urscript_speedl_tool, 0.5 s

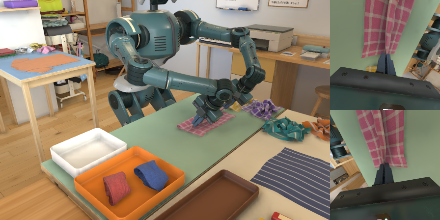R 119 522 991, -40 83 39, 60 56 -57, 2. L 273 520 1151, -41 82 39, -59 -57 57, 2. Base. Camera 565, 0 42 91, 100 1 0

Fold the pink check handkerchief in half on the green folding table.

speedl(in_tool([0.001, 0.011, 0.005, 0.03, -0.01, 0.00]), a=5) # right
rq_move(255) # right
speedl(in_tool([0.000, -0.010, 0.005, -0.01, 0.01, 0.00]), a=5) # left
rq_move(255) # left
set_base([0.000, 0.000, 0.000])
